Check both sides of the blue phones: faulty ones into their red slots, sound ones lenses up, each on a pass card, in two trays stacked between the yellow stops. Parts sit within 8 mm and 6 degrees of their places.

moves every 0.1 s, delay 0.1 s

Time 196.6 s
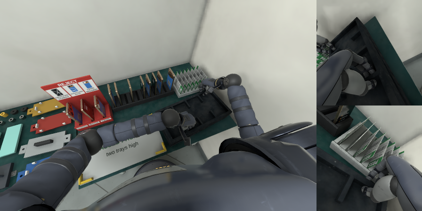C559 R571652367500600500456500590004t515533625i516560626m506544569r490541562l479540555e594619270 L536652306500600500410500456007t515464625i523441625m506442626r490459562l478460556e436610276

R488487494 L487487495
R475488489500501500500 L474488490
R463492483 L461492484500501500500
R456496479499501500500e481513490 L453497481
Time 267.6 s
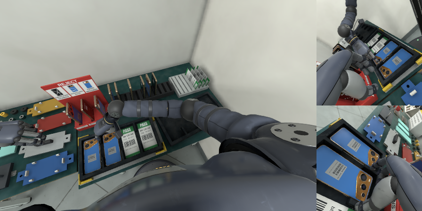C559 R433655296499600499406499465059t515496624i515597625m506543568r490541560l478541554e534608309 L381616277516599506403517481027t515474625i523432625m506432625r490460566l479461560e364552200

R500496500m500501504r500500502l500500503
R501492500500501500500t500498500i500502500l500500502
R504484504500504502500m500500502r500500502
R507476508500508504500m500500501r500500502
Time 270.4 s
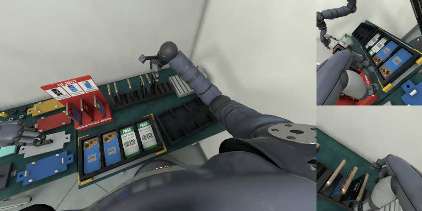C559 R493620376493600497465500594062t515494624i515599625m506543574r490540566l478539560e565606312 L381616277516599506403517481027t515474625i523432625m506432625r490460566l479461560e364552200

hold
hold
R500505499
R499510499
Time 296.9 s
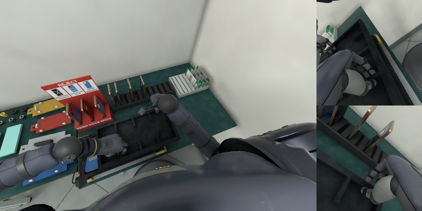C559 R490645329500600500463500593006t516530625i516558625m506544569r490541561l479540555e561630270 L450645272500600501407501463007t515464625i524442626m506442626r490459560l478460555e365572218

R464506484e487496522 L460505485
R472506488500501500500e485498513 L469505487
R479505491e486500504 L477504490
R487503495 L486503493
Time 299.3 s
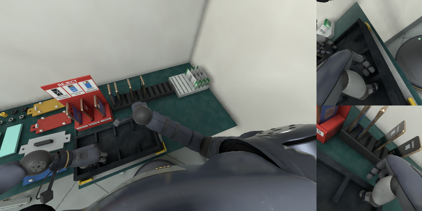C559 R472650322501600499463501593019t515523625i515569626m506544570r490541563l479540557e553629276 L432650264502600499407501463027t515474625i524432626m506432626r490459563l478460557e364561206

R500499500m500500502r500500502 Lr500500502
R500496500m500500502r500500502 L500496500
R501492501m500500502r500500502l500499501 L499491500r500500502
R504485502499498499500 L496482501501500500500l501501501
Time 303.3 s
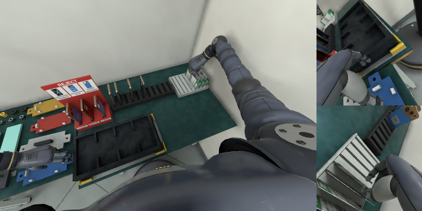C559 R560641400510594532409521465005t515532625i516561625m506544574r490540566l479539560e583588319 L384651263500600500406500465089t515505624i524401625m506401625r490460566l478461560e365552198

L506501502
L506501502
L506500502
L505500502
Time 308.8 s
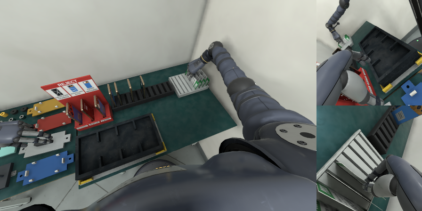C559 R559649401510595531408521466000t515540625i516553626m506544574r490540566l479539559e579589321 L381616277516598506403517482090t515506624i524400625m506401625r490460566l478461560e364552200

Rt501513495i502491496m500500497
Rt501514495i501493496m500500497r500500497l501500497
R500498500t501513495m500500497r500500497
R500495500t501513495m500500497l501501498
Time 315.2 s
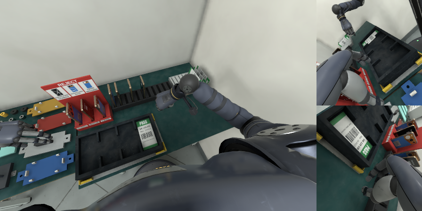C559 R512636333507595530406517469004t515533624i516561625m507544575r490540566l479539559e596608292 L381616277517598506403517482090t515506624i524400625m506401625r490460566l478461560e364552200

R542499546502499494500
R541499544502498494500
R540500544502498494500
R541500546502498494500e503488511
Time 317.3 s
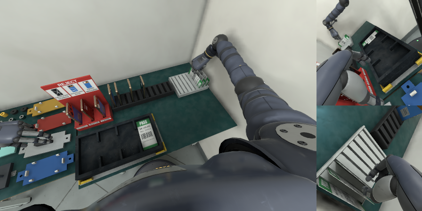C559 R566641402520591535411532467004t515533624i516561625m507544575r490540566l479539559e584586320 L381616277516598506403517482090t515506624i524400625m506401625r490460566l478461560e364552200

R499514503500499498500
R499518503t500504500i500497500
R500516501t500505500i500496500
R499510500
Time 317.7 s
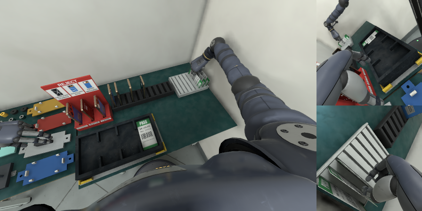C559 R566648403521591535412534466002t515535624i516560625m507544575r490540566l479539559e581587321 L381616277516598506403517482090t515506624i524400625m506401625r490460566l478461560e364552200

R500505500t500504500i500496500
Rt500504500i500496500
Rt500504500i500496500
Rt500502500i500499500
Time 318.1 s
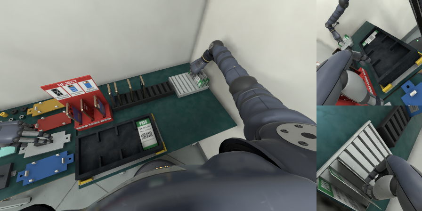C559 R565650404521591536412534466000t515539625i516556626m507544575r490540566l479539559e580587321 L381616277516598506403517482090t515506624i524400625m506401625r490460566l478461560e364552200

Rt501504498i501495498m500500499r500500499
Rt501508497i502491497m500500497r500500497l500500498
Rt501510496i502488496
R500496500i502489496m500500497r500500497l500500497
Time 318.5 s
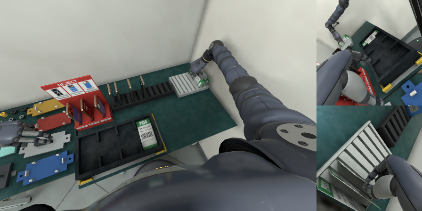C559 R565650403521591536412534466000t515541624i517554625m507544573r490540565l479540558e580587321 L381616277516598506403517482090t515506624i524400625m506401625r490460566l478461560e364552200

R500491499t501510497m500500497r500500497
R499482498m500500497r500500497l501500498
R497475496m500500497r500500497l501501498
R492473489499500499500m500500497r500500497l501501498
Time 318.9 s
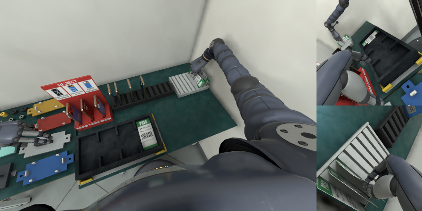C559 R565644403521591536412534466000t516542624i517553625m507544569r490540561l479540556e583587320 L381616277516598506403517482090t515506624i524400625m506401625r490460566l478461560e364552200

R488474479497500498500 L500500500
R481478466495500498500i501490496m500500497r500501497l500500498
R476482455494500498500
R473485447493500498500t501508497m500500497l499500498
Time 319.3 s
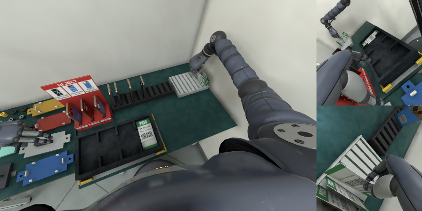C559 R559634392524592531413535465000t515542624i517553625m507544566r491540558l479540553e591590314 L381616277517598506403517482090t515506624i524400625m506401625r490460566l478461560e364552200

R472486445492500499500
R471488445492501500500m500501498r499501499l500501499
R470488446493501501500
R466490448494501502500
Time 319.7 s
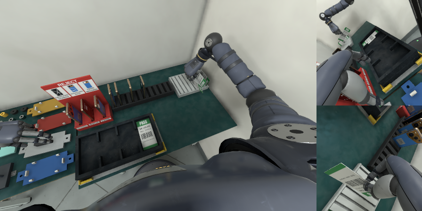C559 R547628368525594522413532462000t515542624i516553625m507545563r490541557l478541551e597593307 L381616277517598506403517482090t515506624i524400625m506401625r490460566l478461560e364552200

R462493451495501503500r500502499
R458497455496501504500
R456500459497501504500
R454501460498501504500
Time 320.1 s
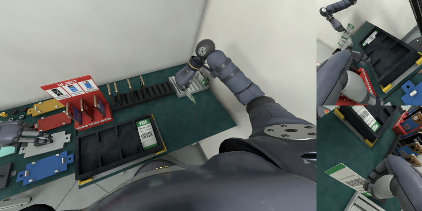C559 R530626347522596517412527461000t515542624i516553625m507545563r490543556l478541551e595599304 L381616277516598506403517482090t515506624i524400625m506401625r490460566l478461560e364552200

R451500459499501504500
R450501458501501505500
R451501458502501506500
R451501457503501506500
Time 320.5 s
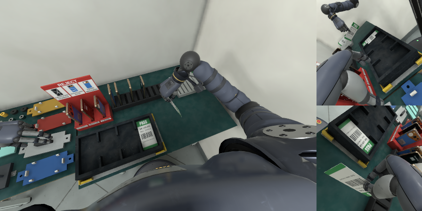C559 R512626332517597516410522462000t515542624i516553625m507545563r490543556l478541551e588605303 L381616277516598506403517482090t515506624i524400625m506401625r490460566l478461560e364552200

R451501457504500506500
R451501457505500507500
R452501458505501507500e463521489
R454501460504501506500e462520488
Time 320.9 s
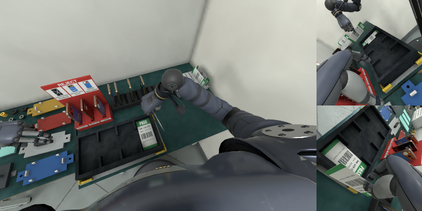C559 R488626311507597523408515464000t515542624i516553625m507545563r490543556l478541551e571615300 L381616277516598506403517482090t515506624i524400625m506401625r490460566l478461560e364552200

R458502463504500505500e463516488
R464504468503500504500
R470505474502500503500
R480504483
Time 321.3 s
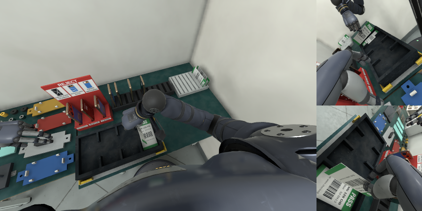C559 R471628296501596527407511466000t515542624i516553625m507545563r490543556l478541551e556621295 L381616277516598506403517482090t515506624i524400625m506401625r490460566l478461560e364552200

R490502491
R497501497
hold
R500500500t503508497
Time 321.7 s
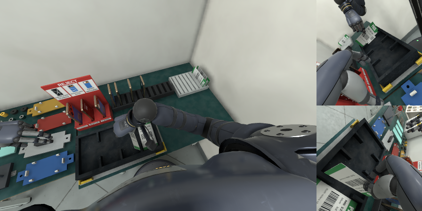C559 R467629293501596528407511466000t515542624i516553625m507545563r490543556l478541551e554621294 L381616277516598506403517482090t515506624i524400625m506401625r490460566l478461560e364552200

hold
R500501500
R502504501499503503500
R503509502497505506500
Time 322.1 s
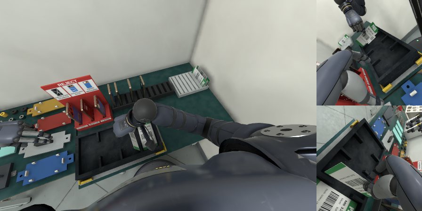C559 R466629293500596528407510466000t515542624i516553625m507545563r490543556l478541551e555622293 L381616277517598506403517482090t515506624i524400625m506401625r490460566l478461560e364552200

R505514503497506507500
R506518504498506506500
R505516503
R503512502499501501500t501506498i501492497
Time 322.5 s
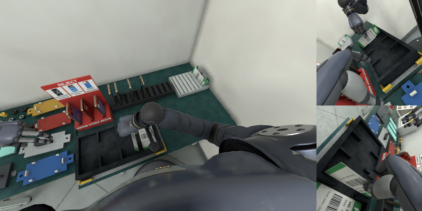C559 R468635294494597524403501474000t515542624i516553625m507545563r490543556l478541551e564624287 L381616277516598506403517482090t515506624i524400625m506401625r490460566l478461560e364552200

Rt500502499i500497499
R499502500t500499500i500501500
R494504498t501498500i500502500
R488508495t501497500i500503500
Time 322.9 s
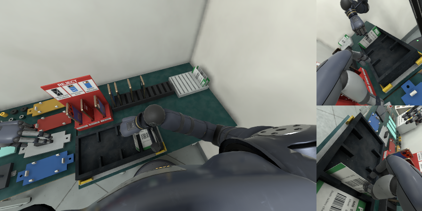C559 R468637294494597524403500474000t515541624i516554625m507545563r490543556l478541551e565624287 L381616277517598506403517482090t515506624i524400625m506401625r490460566l478461560e364552200

R485510494t500496500i499504500
R484508494t500492500i499507500m500498503r500498504l500499502
R482503494m500499504r500499504l500498505
R481499493m500499507r500498507l500499504
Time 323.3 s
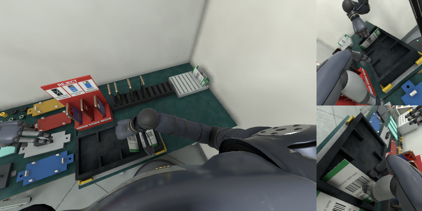C559 R462641292494597524403500474002t515535624i516559625m507544564r490542558l478541552e558626285 L381616277516598506403517482090t515506624i524400625m506401625r490460566l478461560e364552200

R488498495t500497501
R496499498i500501500r500500504l500500502
Rm499500502r500500502
Rm499500502r500500502
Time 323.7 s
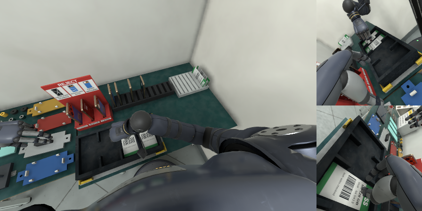C559 R457641290494597524403500474007t515531624i516562625m507544570r490541564l478540556e555626285 L381616277517598506403517482090t515506624i524400625m506401625r490460566l478461560e364552200

Rl501500502
Rm500500502r500500502
R500499501m500500502
R502496502m500500502l500500501
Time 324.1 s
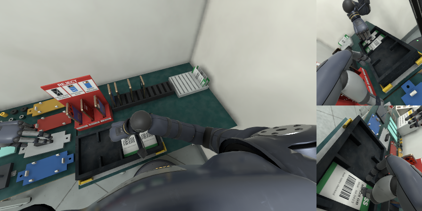C559 R457641290494597524403500474007t515531625i516563625m506543572r490541566l479540558e555626285 L381616277516598506403517482090t515506624i524400625m506401625r490460566l478461560e364552200

R507493506500500499500t500503499i500499500l500499501
R515492513499500498500t500508498i500495499m500500499r500500498l500499500
R525492523497499496500t500502500i500499500m500500501r500499500l500499500e515493512
R536494532496499494500t500504499i500496499m500500499r500500499l500500499
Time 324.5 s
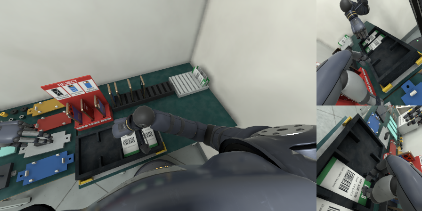C559 R464638296497598522404503474001t515536623i516560625m506543573r490540565l479539559e558624289 L381616277517598506403517482090t515506624i524400625m506401625r490460566l478461560e364552200

R543497539496499493500t500497501i500502501m500500501r500500501l500500501
R546499542496498493500t500502499i500497499r499500500l501500500
R547499543496498493500t500506498i501494498m500500498r500500498l501501498
R547499542497498493500t500498500i500501500m500500501r500500501l501500500
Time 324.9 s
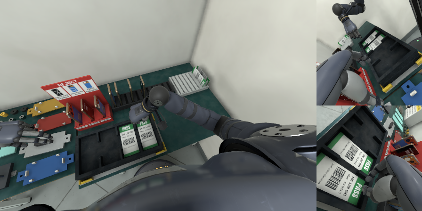C559 R483637313506598516405510471000t515537623i516558624m506543573r490540565l479539559e572617297 L381617277517598506403517482090t515506624i524400625m506401625r490460566l478461560e364552200

R546499541498498493500t500496501r500500501l500500501
R544499539498498493500e524483510
R544499539499498494500e521484508
R545500540500498494500
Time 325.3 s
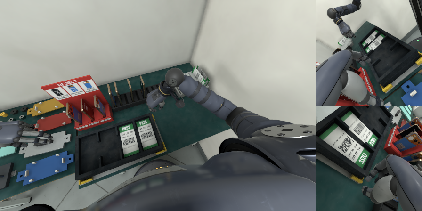C559 R500636328514598514407517468004t515533624i516561625m506543575r490540566l479539560e581611301 L381616277517598506403517482090t515506624i524400625m506401625r490460566l478461560e364552200

R547499542501498494500
R547499541501498495500
R547499541502498495500
R547500541504498495500
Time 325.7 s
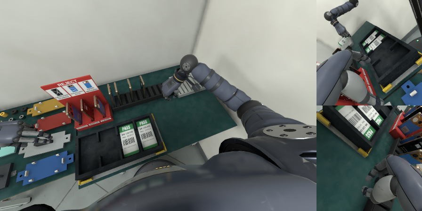C559 R523636348521596516410526465004t515533624i516561625m506543575r490540566l479539560e592601304 L381616277516598506403517482090t515506624i524400625m506401625r490460566l478461560e364552200

R546500541505498496500
R543501539505498496500
R541502540506498496500
R540503543507498496500
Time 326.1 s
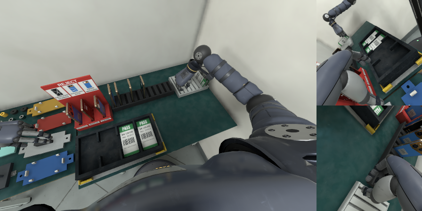C559 R542636366526594524413533465004t515533624i516561625m506543575r490540566l479539560e597594306 L381616277516598506403517482090t515506624i524400625m506401625r490460566l478461560e364552200

R539505545507499496500
R538507546508499496500
R536507546508498497500
R536507546507498497500
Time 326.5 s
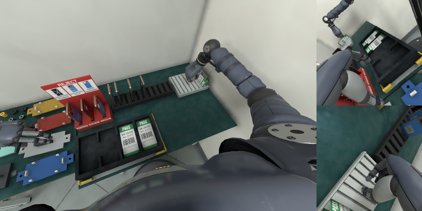C559 R558639386530589534415541467004t515533624i516561625m506543575r490540566l479539560e595590311 L381616277516598506403517482090t515506624i524400625m506401625r490460566l478461560e364552200

R533506543506499497500
R528506537
R521504528
R512502518
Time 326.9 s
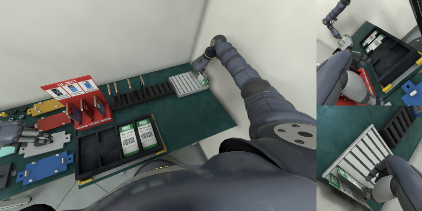C559 R571641402532587539416545468004t515533624i516561625m506543575r490540566l479539560e588586318 L381616277516598506403517482090t515506624i524400625m506401625r490460566l478461560e364552200

R505501509
hold
hold
R500500500501500500500
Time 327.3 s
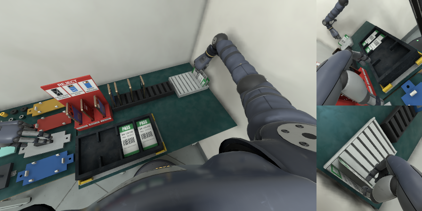C559 R572641405532586539417545468004t515533624i516561625m506543575r490540566l479539560e586584320 L381616277516598506403517482090t515506624i524400625m506401625r490460566l478461560e364552200

hold
hold
R499503501
R498508502500499501500
